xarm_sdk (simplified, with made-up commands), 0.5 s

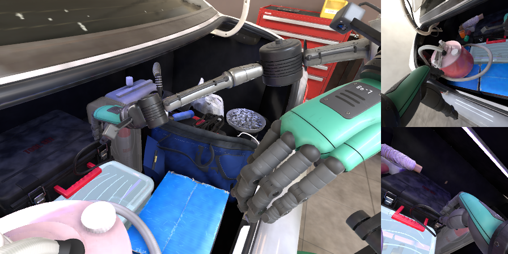R 716 -494 752, 26 -25 -93, 60 -71 36, 0, tips 14 40 125, 20 55 127, 4 51 126, -13 49 122, -27 49 109. L 492 -72 968, 0 0 -100, -100 0 0, 96, tips 15 12 123, 21 -106 124, 4 -106 125, -13 -107 122, -28 -104 102. Camera 677 70 1165, -31 -77 -55, -95 31 10
right.set_servo_cartesian([715.7, -493.7, 752.4, 159.0, -2.0, 41.2])
right.set_gripper_position(0)
right.move_thumb(14.0, 39.7, 125.1)
right.move_index(19.6, 55.0, 126.5)
right.move_middle(4.2, 51.4, 126.2)
right.move_ring(-13.2, 48.6, 122.4)
right.move_little(-27.2, 48.9, 109.5)
left.set_servo_cartesian([491.8, -71.5, 967.6, -179.9, -0.1, -90.0])
left.set_gripper_position(850)
left.move_thumb(15.1, 12.0, 123.1)
left.move_index(21.1, -105.7, 124.2)
left.move_middle(4.0, -106.2, 125.3)
left.move_ring(-12.5, -106.9, 121.6)
left.move_little(-28.1, -104.4, 102.2)

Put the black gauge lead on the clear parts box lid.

right.set_servo_cartesian([687.3, -467.2, 704.1, 163.7, -0.4, 37.1])
right.move_thumb(17.0, 64.1, 115.1)
right.move_index(19.4, 39.5, 120.4)
right.move_middle(4.6, 44.4, 121.8)
right.move_ring(-12.7, 46.5, 121.4)
right.move_little(-27.1, 48.8, 109.5)
left.set_servo_cartesian([491.6, -71.4, 967.6, -179.9, -0.1, -90.0])
